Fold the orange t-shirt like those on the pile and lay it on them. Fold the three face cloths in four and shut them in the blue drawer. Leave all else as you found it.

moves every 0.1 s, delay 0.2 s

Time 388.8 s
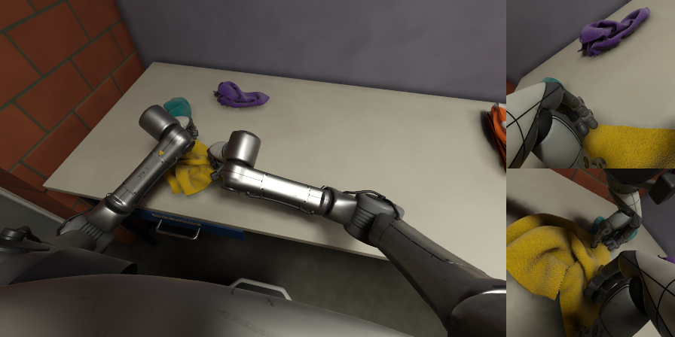C555 R473647348499600501437499577039t514523634i525578635m506579636r489580631e568615291 L442648380500600502500502400040t514477634i525422635m506421635r489421631e399626281 E512555

Rt500500501
R501502500 L500502499499500501500
Ri500500501m500501500
R501501499
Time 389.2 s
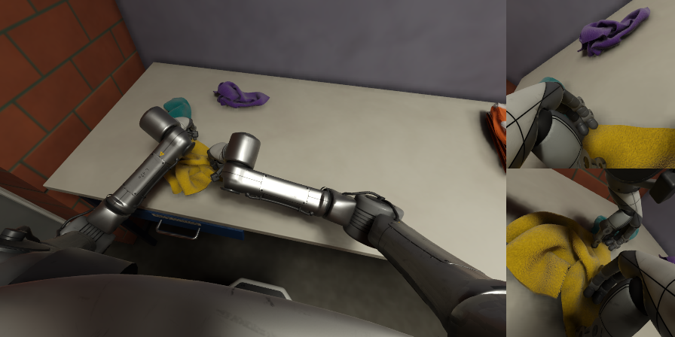C555 R473648348499600502437498577039t514523634i525578635m506578635r489580631e568615291 L442648380500600503499503400040t514477634i525422635m507422635r489421631e399626281 E512555

Rt500502500m500499500r500498500 Li500501500m500501500r500502500
Rt500504499i500498499r500496500 Lt500497500i500502500r500504500
Rt501509498i500495499m500497499r500493500 Lt501486498i499507499m500504500r500506500
Rt501512498i500494499m500497499 L500502498t502476494i499513497m500506498
Rt501511498i500494499m500497499 Lt502472491i499517496m500509498r500504500
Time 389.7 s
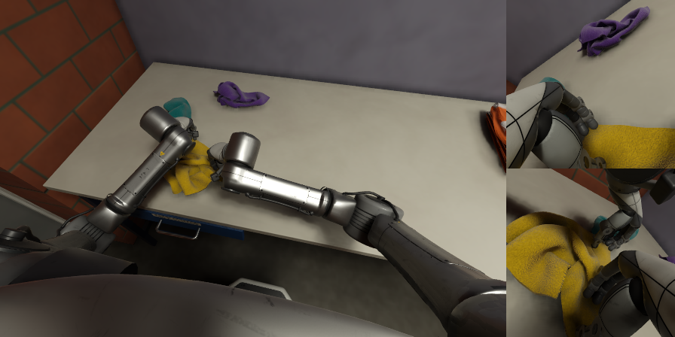C555 R473648348499600502437498577031t515528633i525575635m506576635r489574632e568615291 L442648380500600503499503400029t515470633i524425635m507424635r489426631e399626281 E512555

Rt501515496i499491498m500495499r500498500 Lt501482494m500507498r500504500
Rt501516495i499489498m500493499r500498500 Lt499495499i500506499m500505500r500505500
Rt500512496i499491498r500497500 Lt498500501i500503500r500505500
Rt500509497i499493498m500495499r500496500 Lt498502502m500502501r500504500
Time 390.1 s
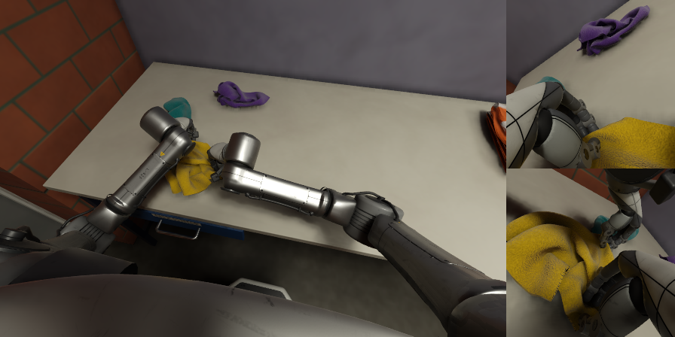C555 R473648348499600502437498577010t518543630i524567633m506572634r489571631e568615290 L442648380500600502499502400005t518454629i524435633m507431633r489430631e399626281 E512555

Rt499505499i500494499m500496500r500496500 Lt498502502i500502501r500504500
Rt499506499m500496500 Lt499500501i500502500m500502500
Rt499507498i499493498m500496500r500497500 Lt499500500i500502500m500502500r500503500
Rt500509497i499492498m500496499r500497500 Lt499498499i500503499m500503500r500503500
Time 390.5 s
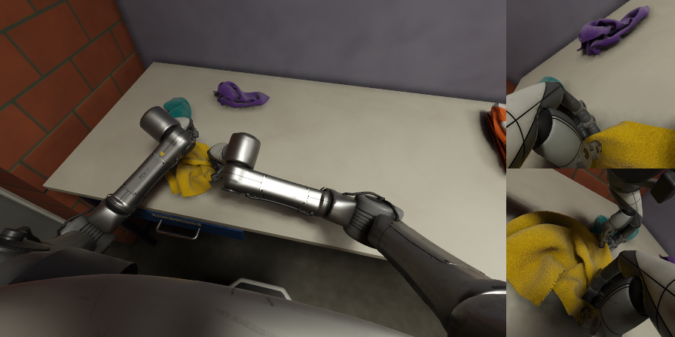C555 R473648348499600502437498577003t518546630i525565634m506566634r489567631e568615290 L442648380500600502499502400006t518457631i524437634m507433634r489435632e399626281 E512555

Rt500507498m500496499r500497500 Lt499495498i499505499m500504499
Rt500510496i499490497m500496499 Lt500491497i499506498m500504499
Rt500514494i499488496m500495499r500498500 Lt501481492i498511496m500507498
Rt501517492i498486495m500494498r500498500 Lt502478490i499513495
Rt501520491i498484495m500494498 Lt502478490i499514495m499508497r500501500
Rt502520490i498484494m500494497r500498500 Lt502478490m499508497r500502500
